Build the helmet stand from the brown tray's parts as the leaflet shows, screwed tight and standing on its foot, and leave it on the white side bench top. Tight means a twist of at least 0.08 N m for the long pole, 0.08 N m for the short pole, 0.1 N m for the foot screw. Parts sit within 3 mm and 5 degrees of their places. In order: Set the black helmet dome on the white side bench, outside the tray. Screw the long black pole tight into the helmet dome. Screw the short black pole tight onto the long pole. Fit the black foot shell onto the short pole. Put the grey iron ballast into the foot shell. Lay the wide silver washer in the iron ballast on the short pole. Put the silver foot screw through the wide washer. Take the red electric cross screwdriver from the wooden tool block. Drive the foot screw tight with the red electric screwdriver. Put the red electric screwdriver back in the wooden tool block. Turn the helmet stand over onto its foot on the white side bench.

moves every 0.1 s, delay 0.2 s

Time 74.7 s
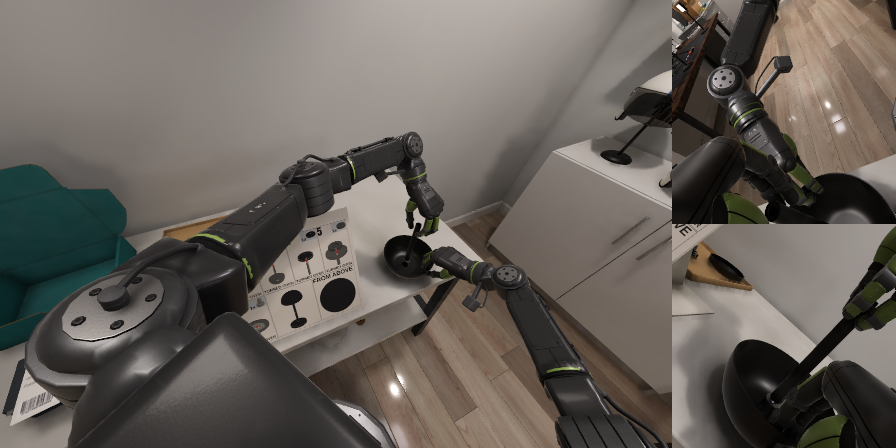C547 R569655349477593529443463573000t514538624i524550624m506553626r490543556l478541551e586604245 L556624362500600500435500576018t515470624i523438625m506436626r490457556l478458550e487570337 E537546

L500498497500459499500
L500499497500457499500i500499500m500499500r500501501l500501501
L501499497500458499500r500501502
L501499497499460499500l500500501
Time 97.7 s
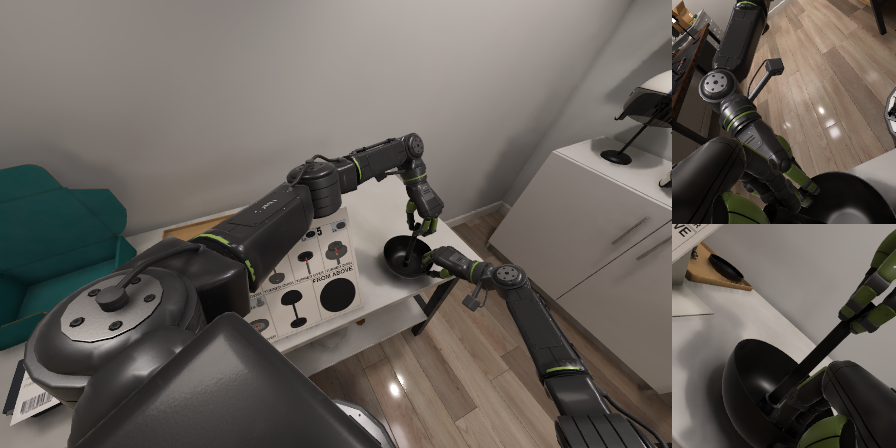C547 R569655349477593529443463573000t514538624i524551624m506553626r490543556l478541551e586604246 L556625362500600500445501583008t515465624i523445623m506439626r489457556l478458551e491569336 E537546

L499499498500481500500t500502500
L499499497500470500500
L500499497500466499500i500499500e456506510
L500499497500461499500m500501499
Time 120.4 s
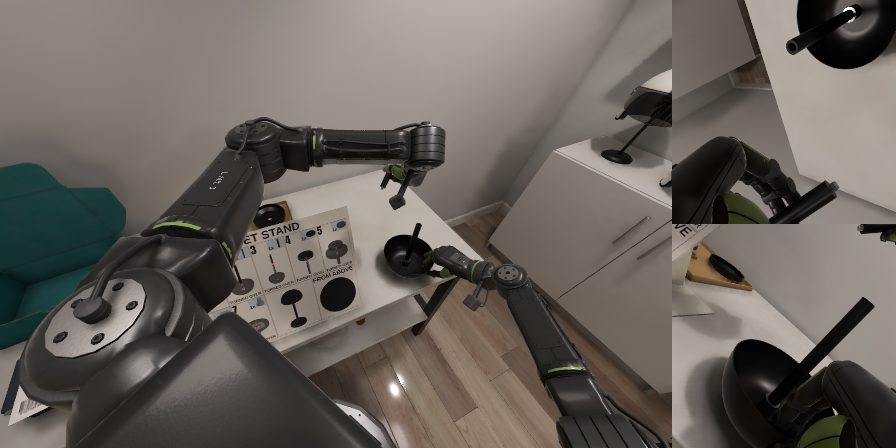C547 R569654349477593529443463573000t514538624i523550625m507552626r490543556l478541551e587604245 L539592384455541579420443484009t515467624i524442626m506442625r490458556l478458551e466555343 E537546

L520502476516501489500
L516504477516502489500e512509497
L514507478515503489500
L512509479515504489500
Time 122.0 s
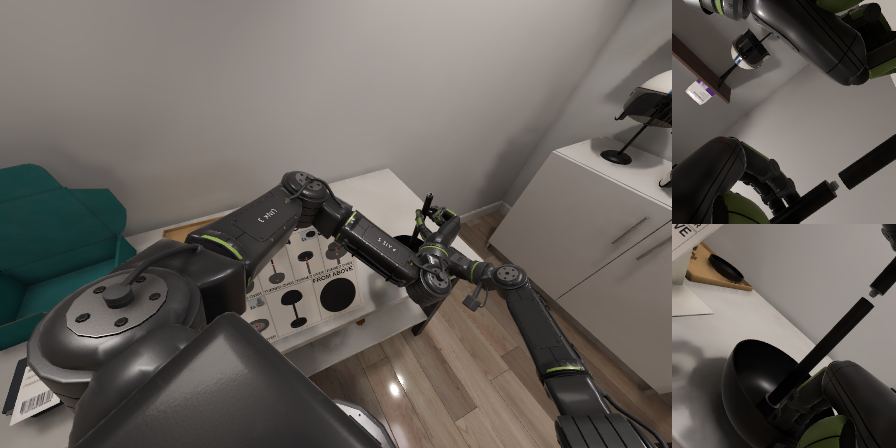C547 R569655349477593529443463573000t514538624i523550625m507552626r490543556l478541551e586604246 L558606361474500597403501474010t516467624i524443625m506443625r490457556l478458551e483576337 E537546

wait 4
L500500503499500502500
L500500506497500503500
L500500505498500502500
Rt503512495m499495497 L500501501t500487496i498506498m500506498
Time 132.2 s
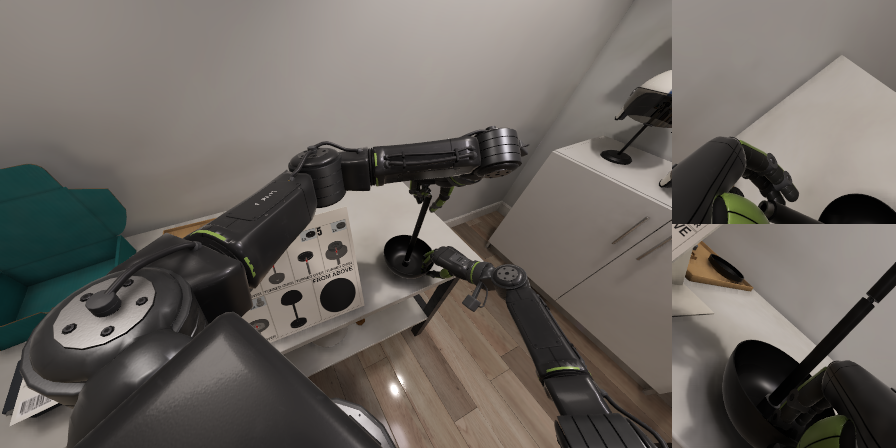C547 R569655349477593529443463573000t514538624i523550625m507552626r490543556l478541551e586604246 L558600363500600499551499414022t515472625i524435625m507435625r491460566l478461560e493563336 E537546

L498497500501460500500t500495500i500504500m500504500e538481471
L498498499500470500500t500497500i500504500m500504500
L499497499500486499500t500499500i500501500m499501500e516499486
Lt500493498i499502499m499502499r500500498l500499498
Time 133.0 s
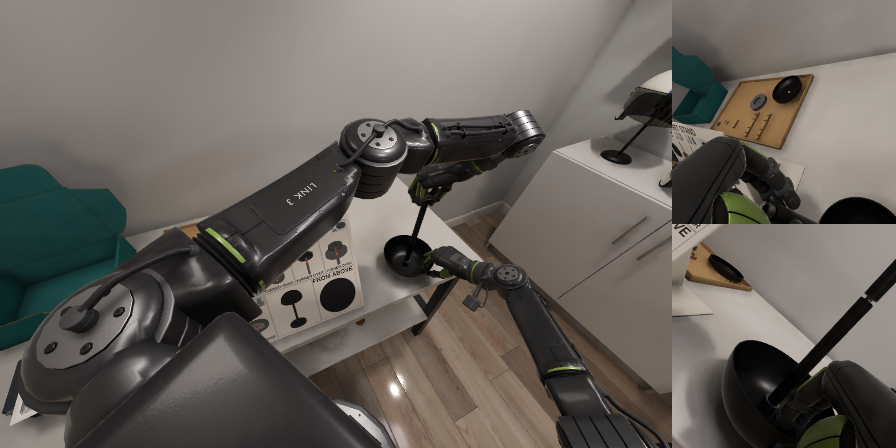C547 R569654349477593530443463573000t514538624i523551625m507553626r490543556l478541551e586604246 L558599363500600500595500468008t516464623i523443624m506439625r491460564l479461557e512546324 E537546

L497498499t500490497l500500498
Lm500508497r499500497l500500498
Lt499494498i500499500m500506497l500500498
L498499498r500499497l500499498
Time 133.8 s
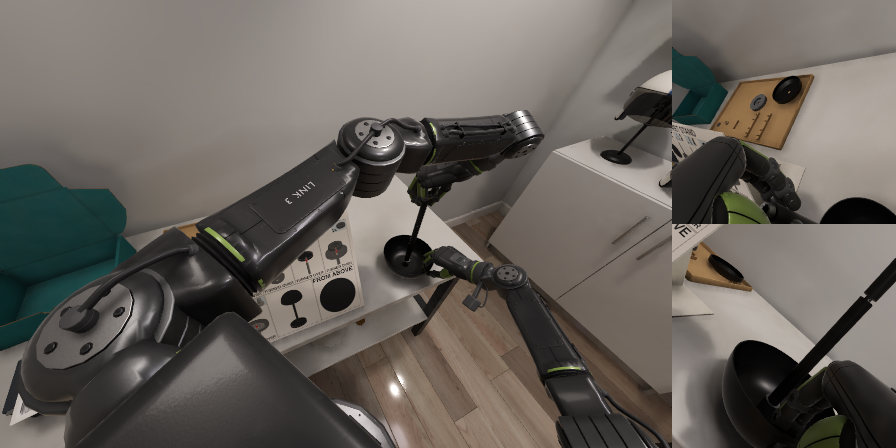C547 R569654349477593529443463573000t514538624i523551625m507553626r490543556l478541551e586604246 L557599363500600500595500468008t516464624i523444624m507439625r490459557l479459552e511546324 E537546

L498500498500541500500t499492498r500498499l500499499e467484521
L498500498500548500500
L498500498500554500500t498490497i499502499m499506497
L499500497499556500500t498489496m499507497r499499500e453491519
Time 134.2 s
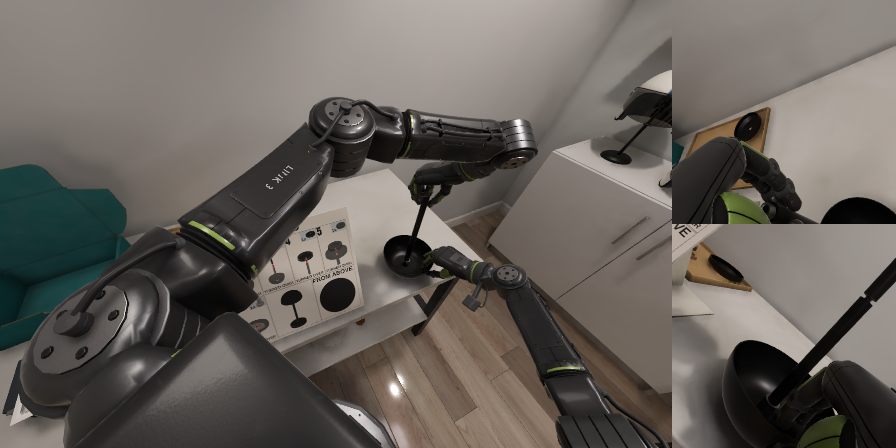C547 R569655349477593530443463573000t514538624i523551625m507553626r490543556l478541551e586604246 L557599363500600500569500428007t517464624i523444624m507440625r490458556l478458551e502542331 E537546

L499501497499556500500
L499501498500557500500e450499514
L499500498500557500500t497490497m500507497
L498500498500555500500e456507508
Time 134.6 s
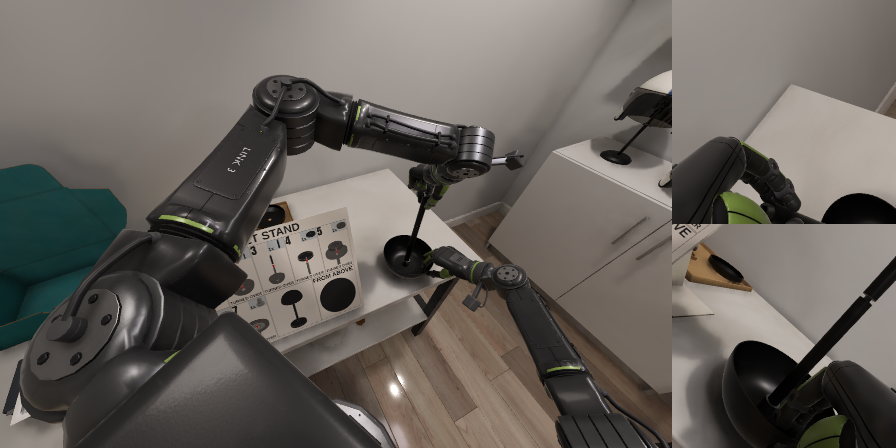C547 R569655349477593529443463573000t514538624i523551625m507553626r490543556l478541551e586604246 L558599363500600500494500400006t517463623i523445624m506440625r490457556l478458551e482538339 E537546

L498501499500553499500e464503504
L499500499500546499500
L499500500500540499500
L500500500499538499500t496491497
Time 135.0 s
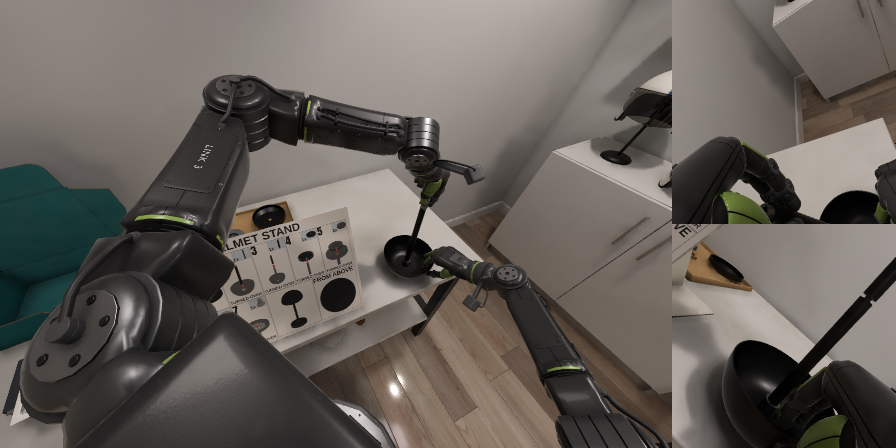C547 R569654349477593529443463573000t514538624i523551625m507553626r490543556l478541551e587604246 L557599362500600501424500435006t517463624i523444624m506440625r490457556l478458551e464538342 E537546

L500500501499537500500
L500500501500537500500
L500499500500537500500e513533503
L500499499500541500500e523540500
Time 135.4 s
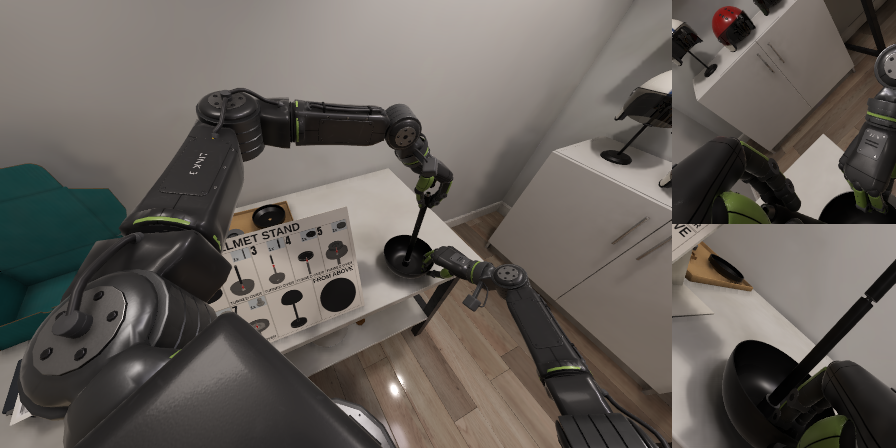C547 R569654349477593529443463573000t514538624i523551625m507553626r490543556l478541551e587604246 L557599362500600500401500485006t516463624i523444624m506440625r490457556l478458551e459543343 E537546

Rt503511496i498493496 L500500500500546500500
L500500499500548500500
L500499499500546500500
L500499499500540500500t497494498m500506498
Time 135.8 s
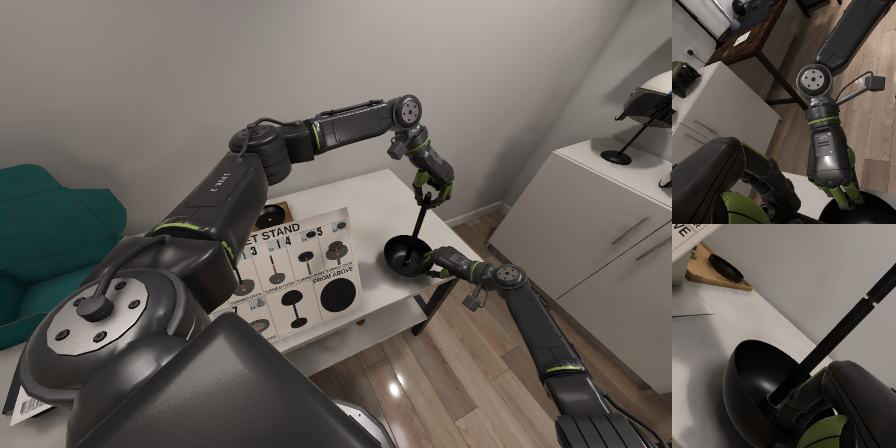C547 R569655349477593529443463573000t515538624i523551624m507553626r490543556l478541551e587604246 L557599362500600500411500546006t516464624i523445623m506440625r490457556l478458551e468556343 E537546

L499499498501524501500t499498499i500501500m500502499
L499499498501509501500t500501500i500499500m500499500
Lt500503500i500496500m500497500
L499499498501496500500t500504500i500495500m500496500
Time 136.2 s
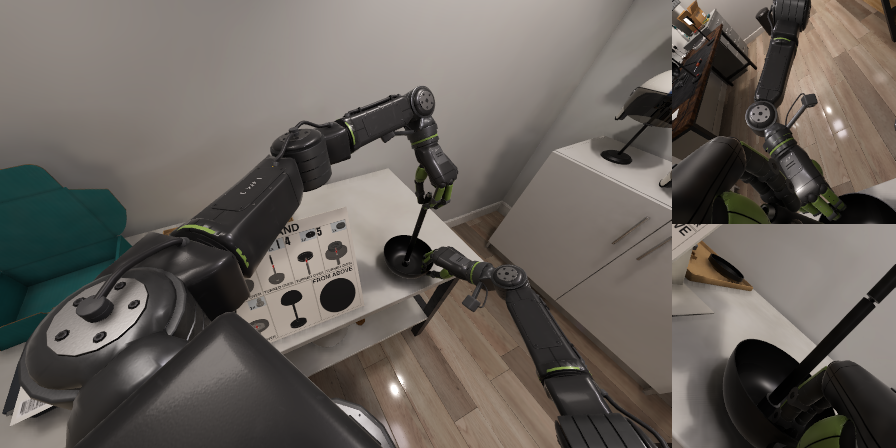C547 R569655349477593529443463573000t515538624i522551624m507553626r490543556l478541551e586604246 L556600362501600500442501581008t516465624i523445624m506439625r490457556l478458551e486556339 E537546

L500499498501480500500
L499499498500465500500t500503500r500501502l500501501
L499498497499457500500t499503500i501497501r500502503l500501503
L500498497499454499500i501497501r501503504l501503504e456499506
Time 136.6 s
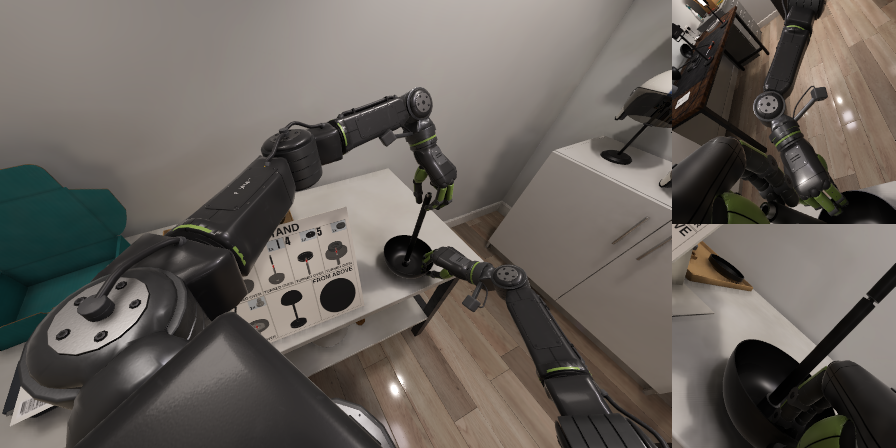C547 R569655349477593529443463573000t515538624i522551624m507553626r490543556l478541551e586604245 L556600362500600501428499569016t516468624i523440624m506435625r490457556l478458551e482557340 E537546

L501499497500453499500i501497501r500501506l500501504
L501498497500455499500i500498501l500500502
L501498497500459499500r500500504l500500502
L501499498500460500500i500499500
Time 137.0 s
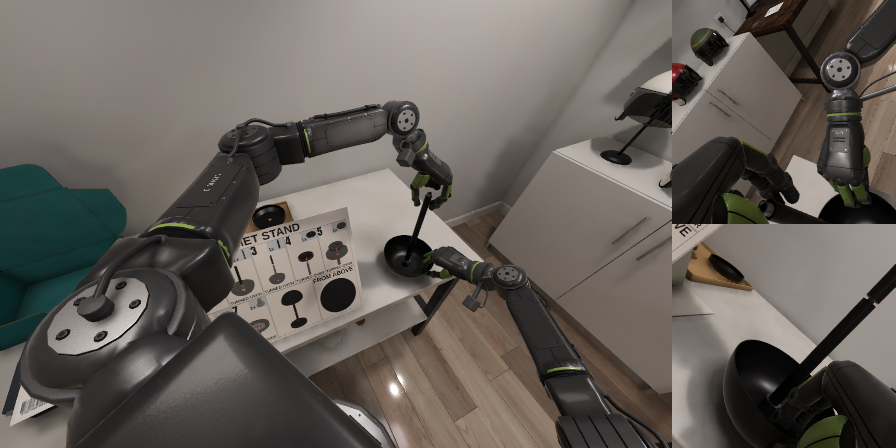C547 R569655349477593529443463573000t515538624i522551624m507553626r490543556l478541551e587604245 L557600362500600500400499509020t515471624i524436625m506435625r490459562l478460555e463557343 E537546

L501499498499458500500r500500502l501500502
L501499498499456500500
L501499499500453500500r500500501l500500502
Rt501511496i499493497 L501499500501449500500
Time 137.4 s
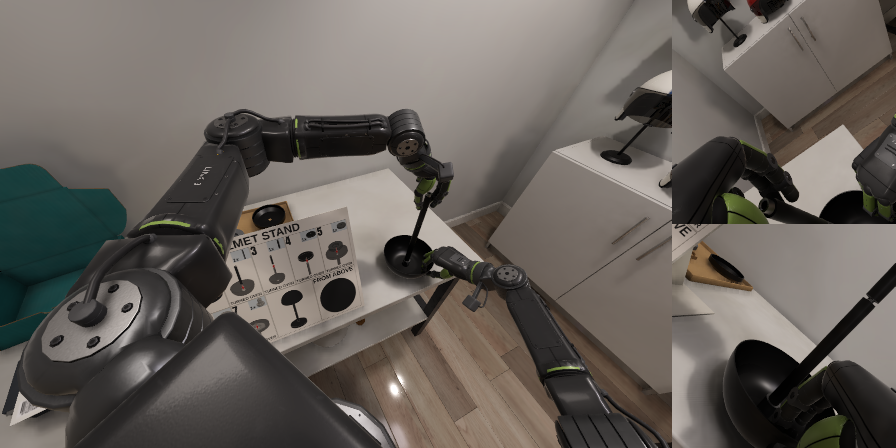C547 R569655349477593529443463573000t515538624i522551624m507553626r490543556l478541551e586604246 L557600362500600500413500450021t515471624i524435625m506435625r490459565l478460557e459552344 E537546

L502498500501446500500
L501498500500443500500e548497493
L501499500500443501500l501501501
L500499500500443501500e554500485
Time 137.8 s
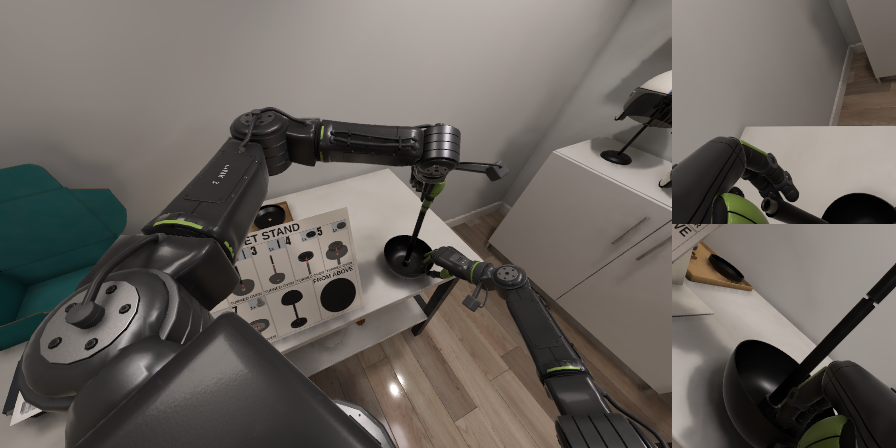C547 R569655349477593529443463573000t514538624i523551624m507553626r490543556l478541551e586604246 L557600363501600500471500404021t515471624i524435625m506435625r490459566l478460559e470551343 E537546

Re499501501 L499500498500443501500e554494480
L498499499500443501500e553487476
L498498499500446501500t500497500i500504500m500504500e551487472
L499496500500452500500t500501500
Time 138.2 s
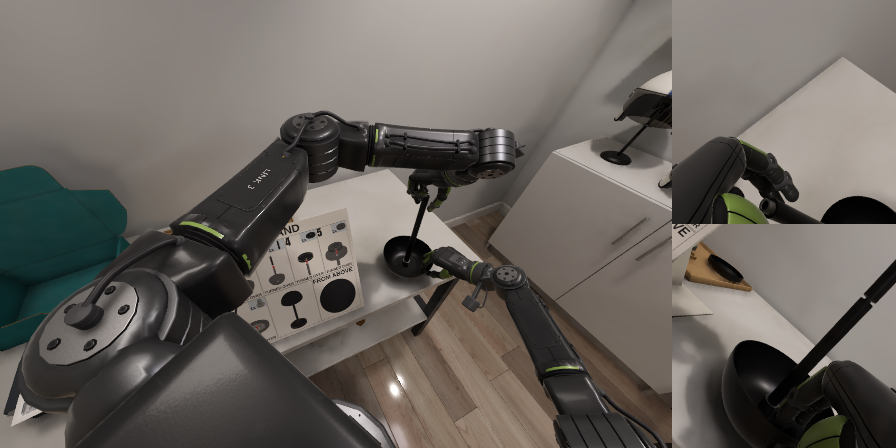C547 R569655349477593530443463573000t514538624i523551624m507553626r490543556l478541551e586603246 L557600363501600500552500414021t515471624i524435625m506435625r490460566l479461560e491549337 E537546

L499498499500459500500i500504500m500504500e540504471
L498498498500474500500i500504500m500504500
Lt500497500i499500500m500501500
Lt500497500i500502500m500502500
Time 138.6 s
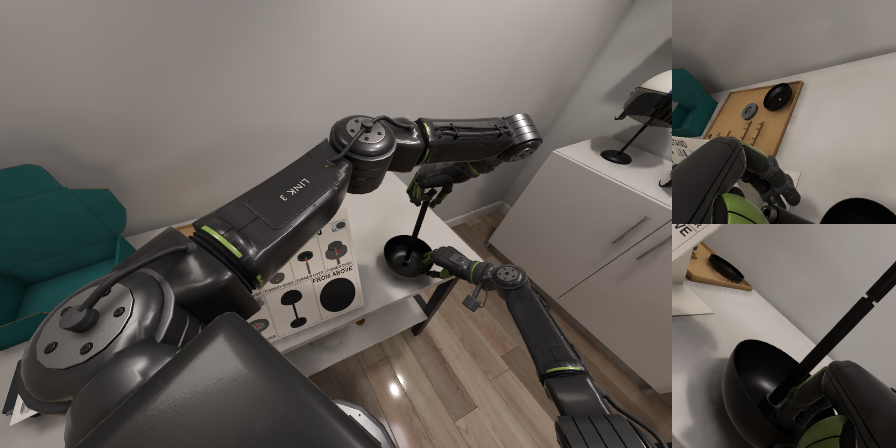C547 R569655349477593529443463573000t514538624i523551624m507553626r490543556l478541551e586604246 L557600363500600500594500465018t515472624i524439625m506439625r490460566l479461560e509547326 E537546

L498499499500500500500t500496500
Lt500496500
hold
L499500498500502500500t500497499i500501499m500502499l500500499
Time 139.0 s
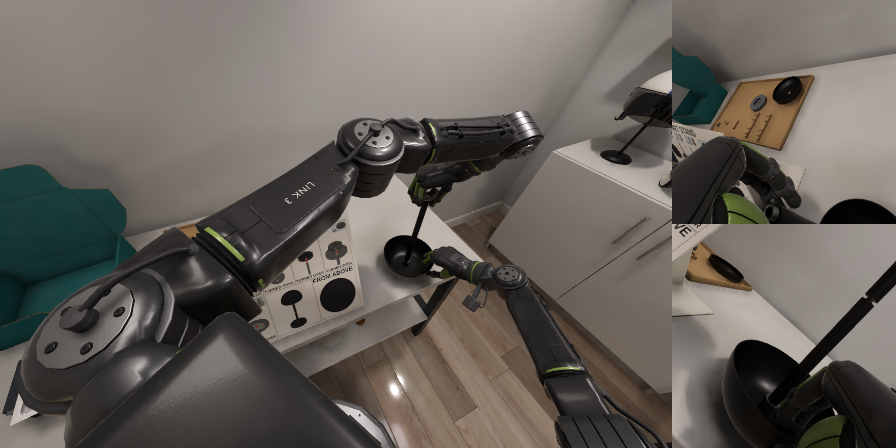C547 R569655349477593530443463573000t514538624i523551624m507553626r490543556l478541551e586604246 L557599363500600500595500468013t515469624i524442625m506441625r490460566l479461560e511547325 E537546

L499500498500516500500t501493498i499503499m500505498r500500497l500500498
L499500499500533500500t501492498i499504499l501500497
L498500499500544500500t500492497m500505497r500500497e465484522
L498500498499550500500t499491497i499504499m500505498r500500497l501499497
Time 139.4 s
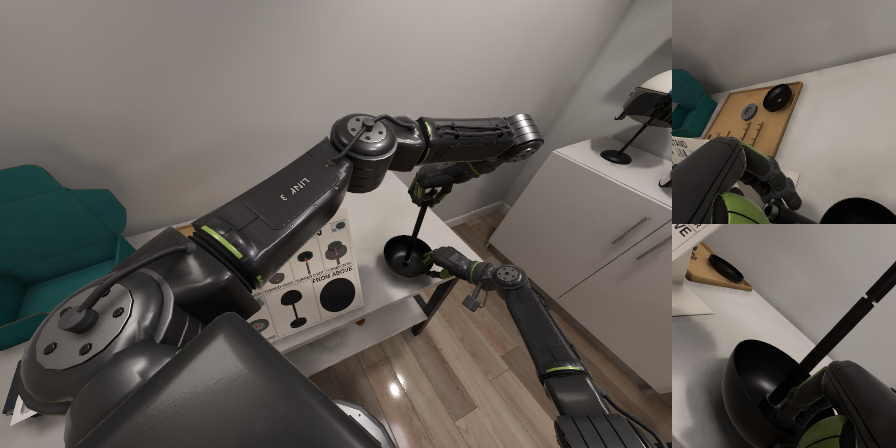C547 R569655349477593530443463573000t514538624i523551624m507553626r490543556l478541551e586604246 L557600363500600500589500454009t516467624i523444624m506442625r490460564l479461558e509546326 E537546

L498500497499554500500t498489497m500506498r500500497
L499500497500556500500t498490497m500506498r500500497l500500498e452491519
L499500497500556500500r500500497l500500498
L499500497499557500500l500500498e451497513
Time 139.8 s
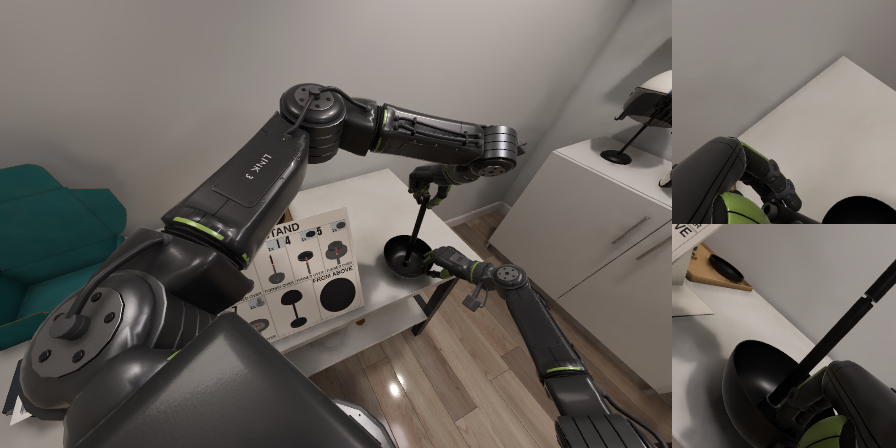C547 R569655349477593530443463573000t514538624i523551624m507553626r490543556l478541551e586604246 L557599363500600500533500405008t517466624i523444625m506442625r490460561l479460555e492539336 E537546

L499501497499557500500r500499497l500499498
L499501498500555500500
L498500499500552499500e465505504
L499500499499545499500r499499499l500499499
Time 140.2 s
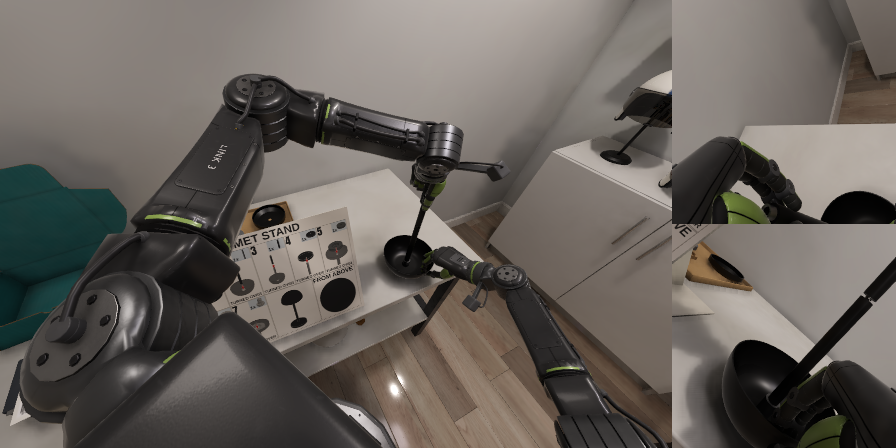C547 R569655349477593529443463573000t514538624i523551624m507553626r490543556l478541551e586604246 L557599362499600500451500413008t517466624i523444625m506443625r490459557l479460552e471538342 E537546

L499500499500539499500
L500500499500538499500
L500500500500537499500t497490497r500498499
L500500500500536500500
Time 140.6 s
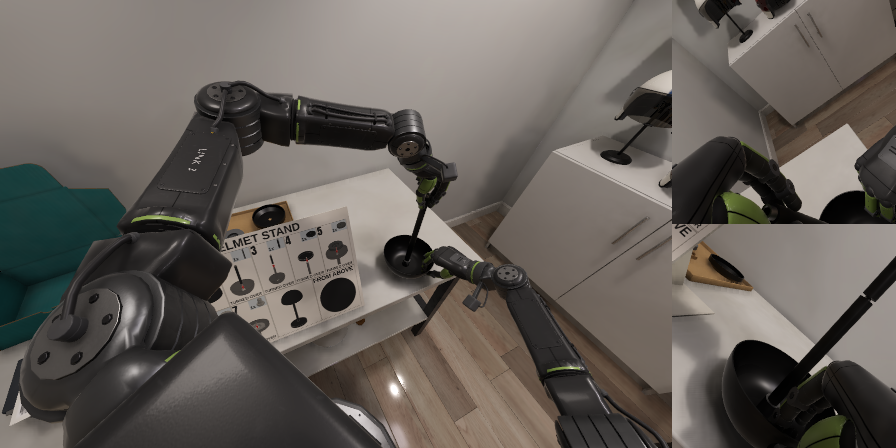C547 R569654349477593529443463573000t514538624i523551624m507553626r490543556l478541551e586604246 L557599362500600501408500461008t517466624i523444625m506443625r490458556l478459551e460540343 E537546

L500499499500538500500e514532502
L500499499500543500500e527539500
L499500499500547501500
L499500499500547501500
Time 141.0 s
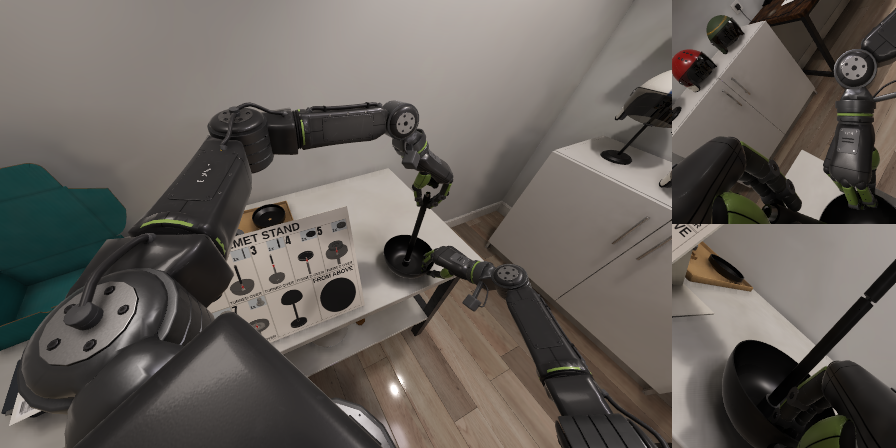C547 R569654349477593529443463573000t514538624i523551624m507553626r490543556l478541551e586604246 L557599362500600500401500515008t516466624i523444625m506442625r490457556l478459551e461550344 E537546

L500500499501545500500
L500499499501539500500t498493498i500502499m500504498
L499499499501523501500t499499500i500501500m500501500
L499499498t500502500i500498500m500499500
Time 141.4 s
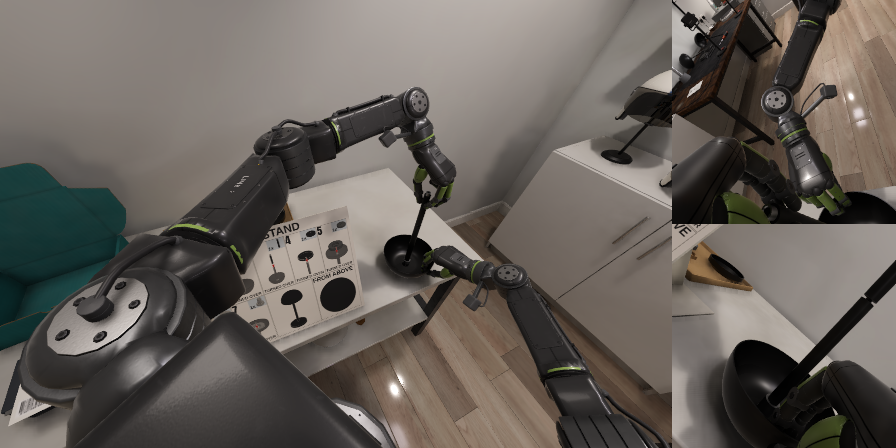C547 R569654349477593529443463573000t514538624i523551624m507553626r490543556l478541551e586604245 L557599362501600500432501573008t516466624i523444625m506442625r490457556l478459551e479557341 E537546

Lt500503500i500496500m500496500
Rt503511497m499495498 L498499499500495500500t500504500i500495500m500495500
L499499499500479500500
L500500498500465500500t500501500
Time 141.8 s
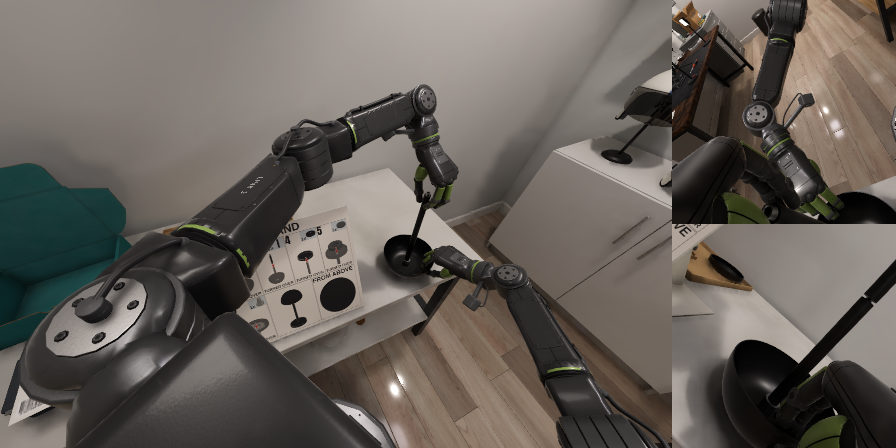C547 R569654349477593529443463573000t514538624i523551624m507553626r490543556l478541551e586604245 L556599362500600500442500581014t516469624i523441625m506439625r490457556l478459551e487556339 E537546

L500499497500458500500
L500498497500454499500e458498507
L500498497500454499500
L501498497500456499500i500499500m500499500
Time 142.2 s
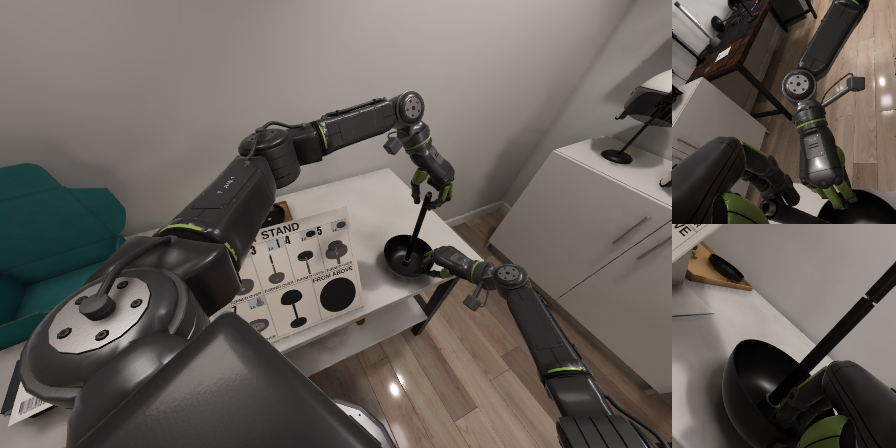C547 R569654349477593529443463573000t514538624i523551624m506553626r490543556l478541551e587604245 L557599362499600500409499542018t516471624i523439625m506436625r490457556l478459551e472558343 E537546

L502499497500458499500i500498500r500502502l500501502
L502499497500459499500i500497500m500499500r500502504l500500503
L501498498500459499500t499501500m500499500r500501504l500501503
L501498499500457500500r500501502l501502503
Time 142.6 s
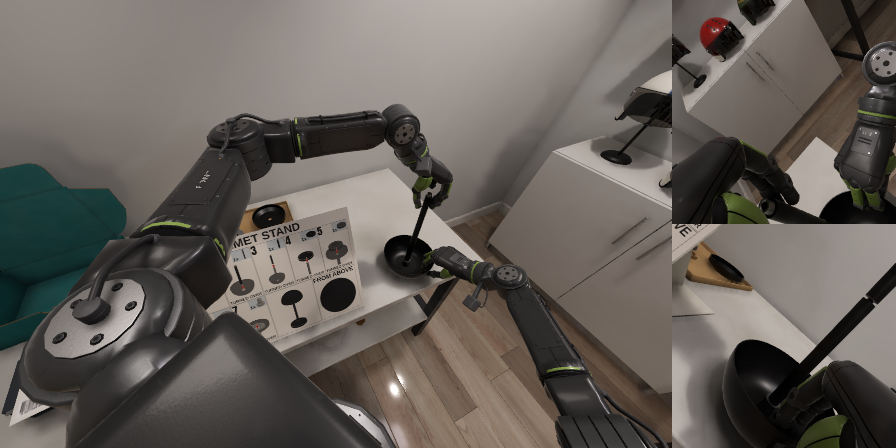C547 R569655349477593529443463573000t515538624i523551624m506552626r490543556l478541551e586604245 L557600362500600500402500479019t516471624i523437625m506436625r490458557l478459552e459554344 E537546

L501499499499453500500r500502504l501502503
L501499499500449500500i500499500l501501503
L501498499500446500500r500501503
L501498500500444501500r500500502l500500502e548497493
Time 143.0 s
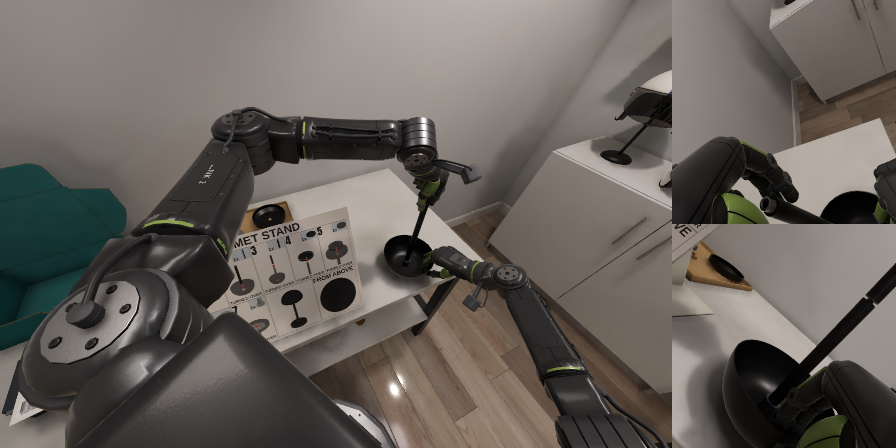C547 R569654349477593529443463573000t515538624i523551624m506552626r490543556l478541551e586604246 L557600362501600499436500423021t515471624i523436625m506435625r490460562l479461556e462551344 E537546

L501499500500443501500r500500502
L500499500500442501500
L499500499500443501500r500499501l500500501e555494480
L499499499500443501500i500499501m500501500r500499501e554482475
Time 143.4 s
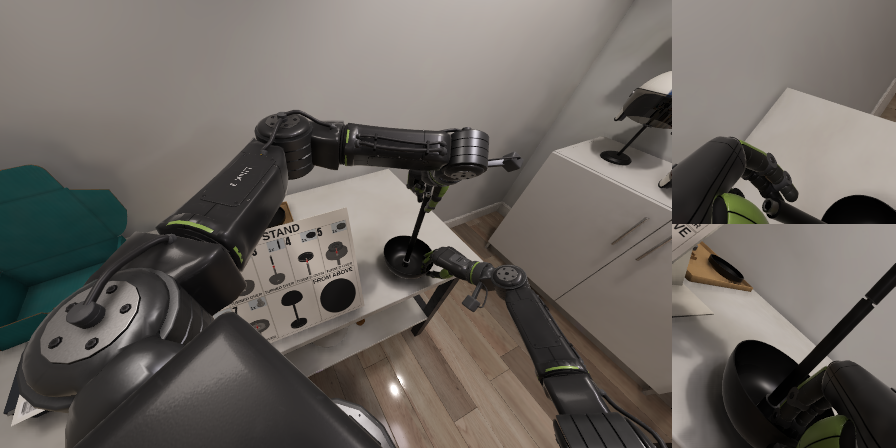C547 R569655349477593530443463573000t515538624i523551624m506552626r490543556l478541551e586604246 L557600363501600500513500401022t515472624i523435625m506435625r490461565l479461559e480551341 E537546

Rt501511496 L499497499500446501500t500496501i500503501m500505500e550486472
L499496499500453500500t500501500
L498499499500459500500i500506500m500505500e539503472
L498499499500474500500t500497499i500502499m500501499
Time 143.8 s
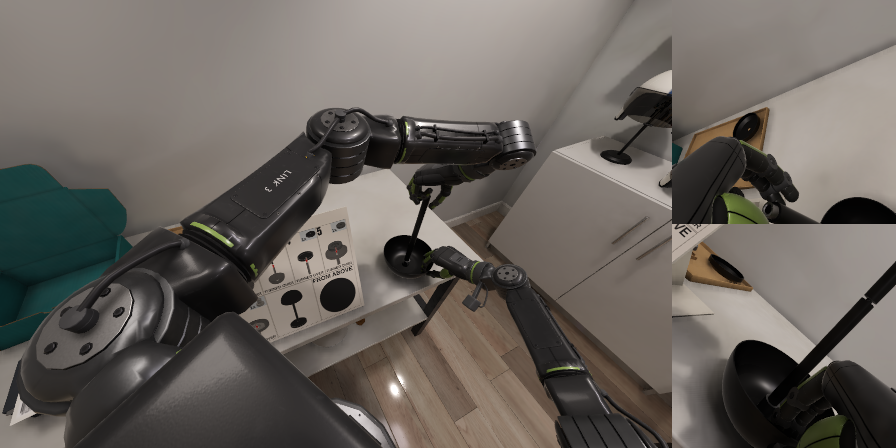C547 R569655349477593530443463573000t514538624i523551624m506553626r490543556l478541551e586604246 L557600363500600500580500440018t515470625i523436626m506438625r490460566l478461559e501546332 E537546

L499496499501490500500t500491499i500503499m500502499r500500499l501499499
Lt500496500i500503500m500502500r500500501l501500500
Lt500501500i500499500m500499500
Lt500497499i500501499m500503499r500500499
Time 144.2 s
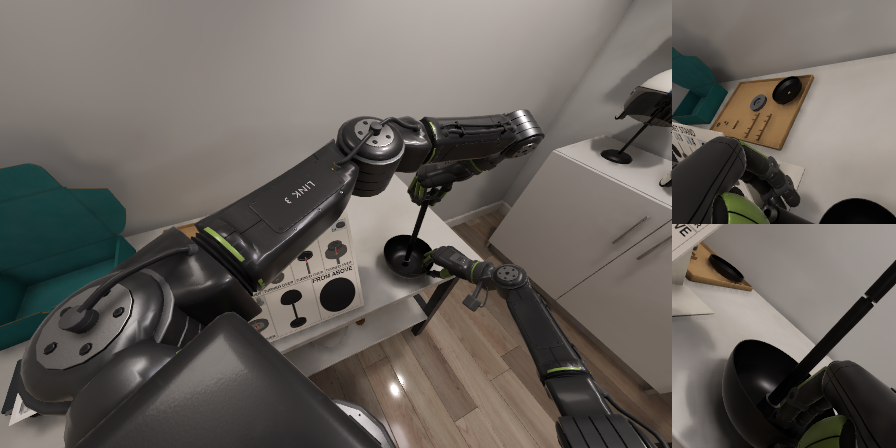C547 R569654349477593530443463573000t514538624i523551624m506553626r490543556l478541551e586604245 L557599363500600500595500468012t515467624i523440625m506440625r490460566l479461559e511546325 E537546

Lt501490497i500503498m500505498r500500497l500500498
L499500499t501487496i499505498m500506497
L499501499r500500497l501500497
Li500503500m499507497r500500497
Li500502500r500500497l501499497
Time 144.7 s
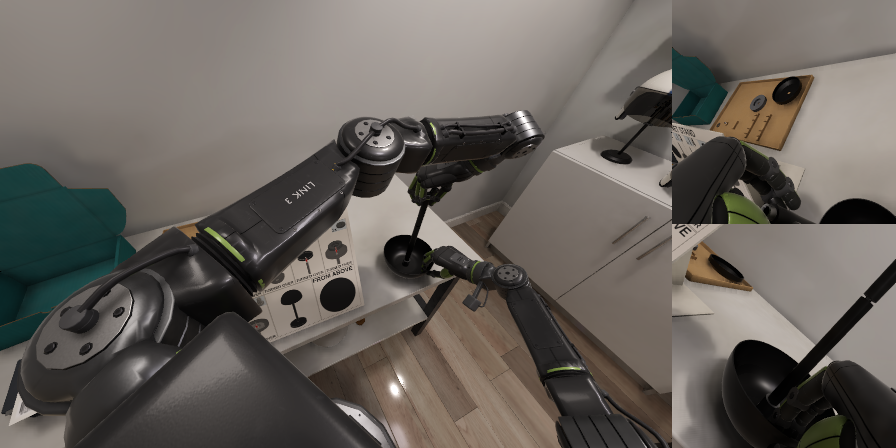C547 R569654349477593530443463573000t514538624i523551624m506553626r490543556l478541551e586604245 L557599363500600500595500468008t516466623i523444623m506441625r490460564l479461558e511546324 E537546

L498500499r500500497
Lm500508497r500500497l500500498
L498500499500507500500l500500498
L499500499500523500500r500499497
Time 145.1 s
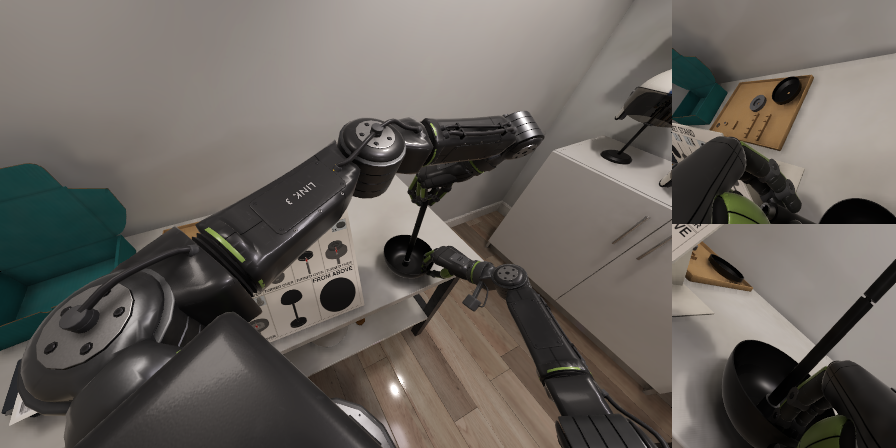C547 R569654349477593530443463573000t514538624i523551624m506553626r490543556l478541551e586604246 L557599363500600500595500468007t516465623i523445624m506441624r490460560l480460554e512546324 E537546

L498501498499536500500
L498501498499545500500t498491497m500507498l500499499e464485522
L498501498500552500500
L499501498500555500500t497491497i500502499m500506498r499499499
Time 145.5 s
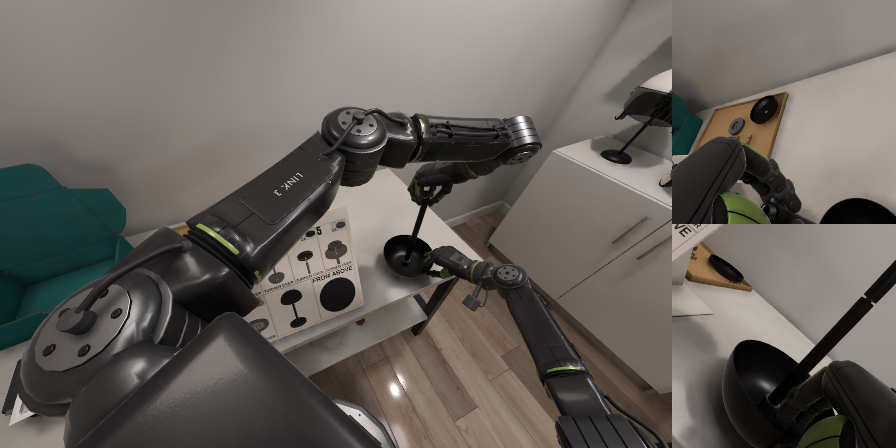C547 R569654349477593530443463573000t514538624i523551624m506553626r490543556l478541551e586604246 L557599363500600500582500442006t518465623i523445624m506442624r491459557l479460552e504544330 E537546

L499502497499557500500e453491518
L498502497499558500500t496491497r499498499l500499499
L498502497500558500500
L498502497500557500500e452506510
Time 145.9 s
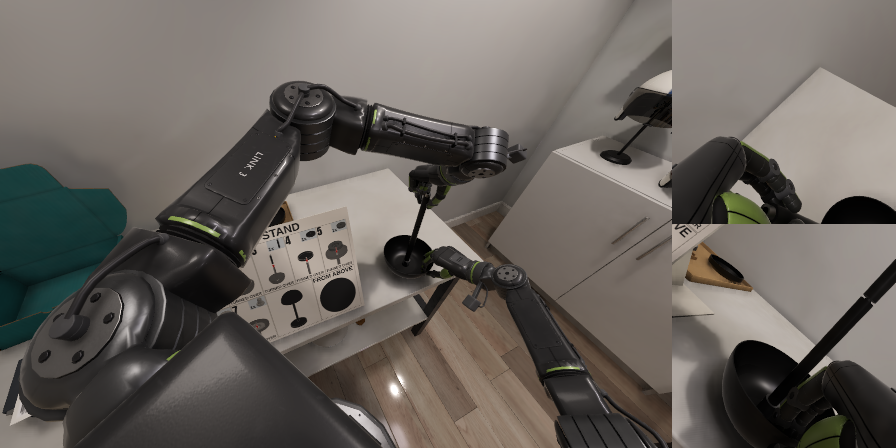C547 R569655349477593530443463573000t514538624i523551624m506553626r490543556l478541551e586604246 L558600363500600500517500401006t518465623i523446623m506442625r490458556l479459552e486538338 E537546

L498502497500556500500
L498502498500551499500e466504503
L498502498500545499500
L498501499500540500500
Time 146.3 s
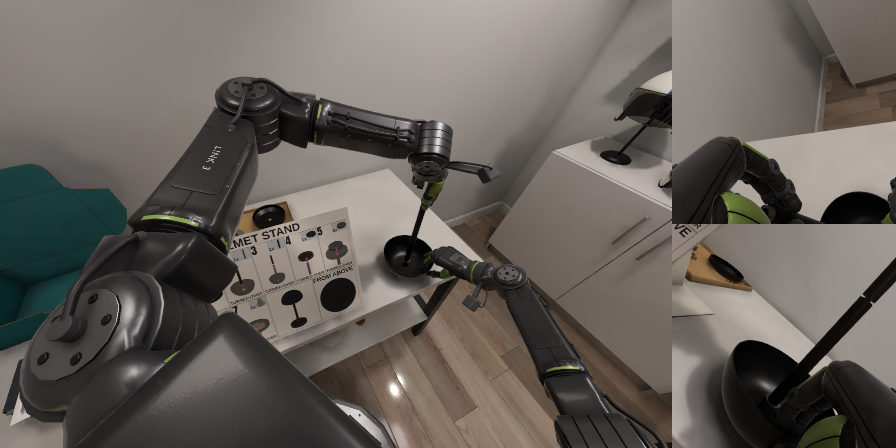C547 R569655349477593530443463573000t514538624i523551624m506553626r490543556l478541551e586604246 L558600363500600500439500421006t517465623i523446623m506442625r490457556l478458551e466539343 E537546

L498501500500538500500t495491498
L499501500500537499500
L499501499500537499500e506532503
L499501499500540500500e517539501
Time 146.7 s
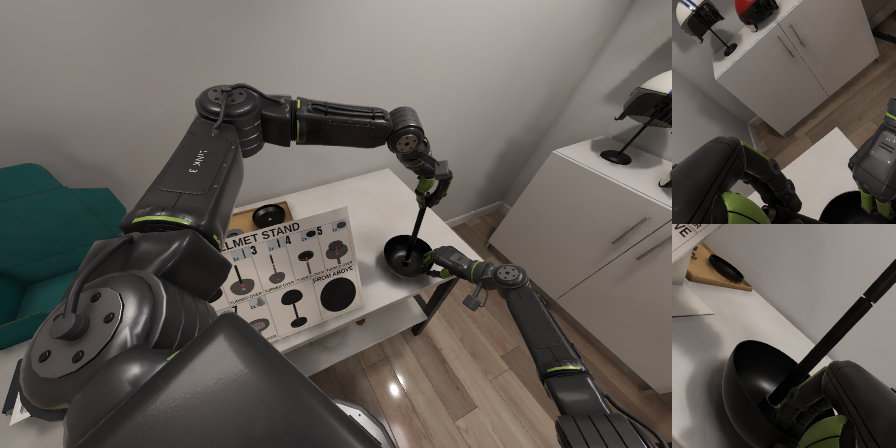C547 R569654349477593530443463573000t514538624i523551624m506553626r490543556l478541551e586604246 L557599363500600500404500470006t517465623i523446623m506442625r490457556l478458551e460542343 E537546

L499501499500545500500e530540498
L499501499500548500500e544529495
L499501499500546500500
L499502499500545501500
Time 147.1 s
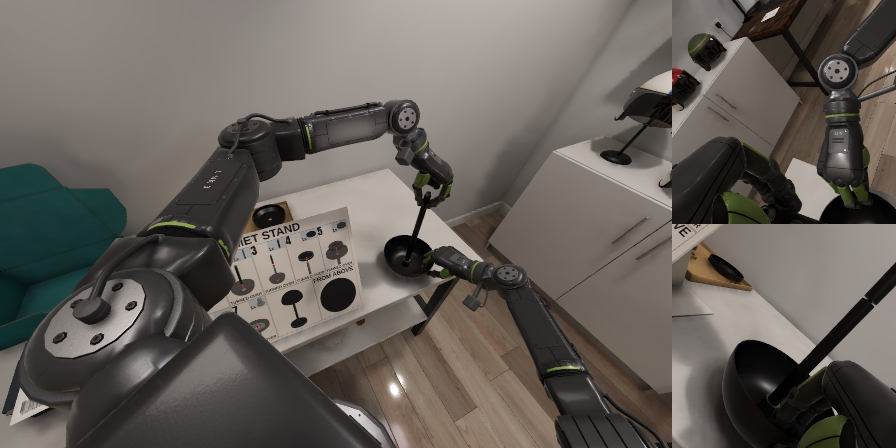C547 R569654349477593529443463573000t514538624i523551624m506552626r490543556l478541551e587604246 L557599363500600500404500529006t516465624i523446623m506441625r490457556l478458551e466557344 E537546

L499501499501536501500t498495498i500501500m500504498
L499501498500519501500t500499500i500500501m500501500
L498501498t500502500i500498500m500498500
Lt500504500i500496500m500496500
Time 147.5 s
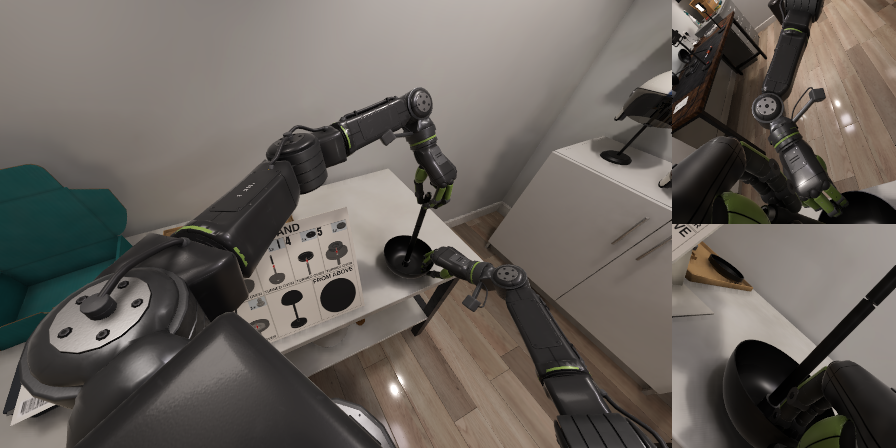C547 R569655349477593529443463573000t514538624i523551624m506553626r490543556l478541551e586604246 L557600363501600500438500579007t516465624i523446623m506440625r490457556l478458551e486558339 E537546

L498500499501493500500t500504500i500495500m500496500
L499499498501477500500t500503500
L499499497500463500500e455508512
L499498497499457499500
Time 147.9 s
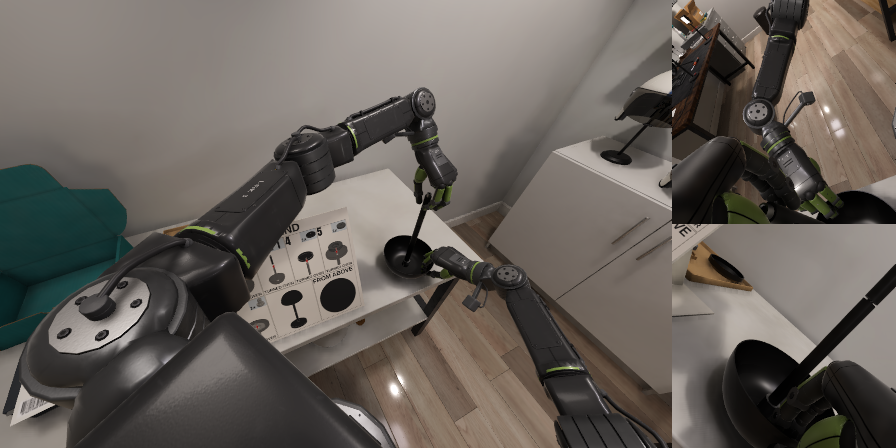C547 R569655349477593529443463573000t514538624i523551624m506552626r490543556l478541551e586604246 L556601363500600500439500579014t516468624i523442624m506436625r490457556l478458551e486558339 E537546

L500498497499454499500
L501498497500454499500e464495503
L501498497500456499500
L501499497500458499500
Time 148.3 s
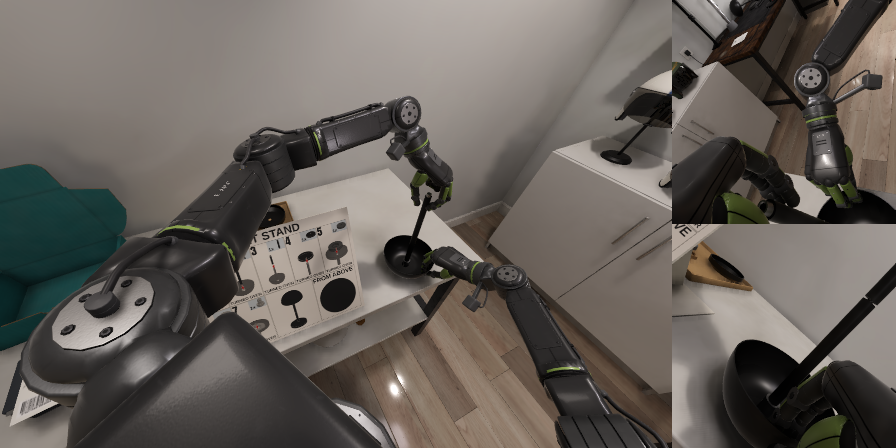C547 R569655349477593529443463573000t514538624i523551624m506552626r490543556l478541551e586604245 L557601363499600500405499531017t516470624i523440624m506435625r490457556l478458551e467560343 E537546

L501499498500458500500
L501499499499457500500
L502499499500456500500i500501500
L501499499500452500500
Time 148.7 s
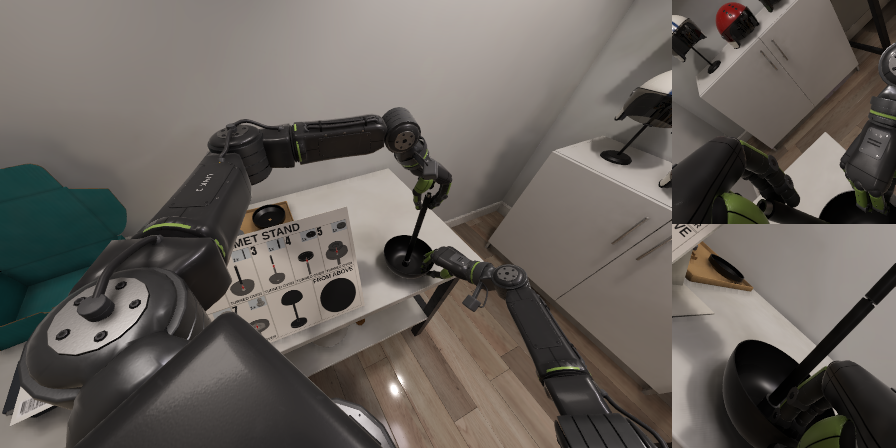C547 R569655349477593529443463573000t514538624i523551624m506552626r490543556l478541551e586604246 L557601362500600500405500468017t516470624i523440624m506435625r490457556l478458551e459556344 E537546

L501498499500448500500
Rt502511497m500494497 L501498500500445500500
L501499500501443501500
L501499500500442501500e553498488
